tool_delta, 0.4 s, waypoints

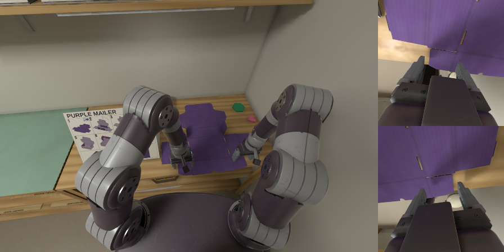R 282 715 344, -8 100 -2, 99 8 13, 80. L -29 716 306, 7 100 -3, 99 -7 13, 80. Base. Head 0 52. Camera 757, 0 79 61, 100 0 0

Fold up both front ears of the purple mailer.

R500502527500500500500 L501502527500496500500 B501500500
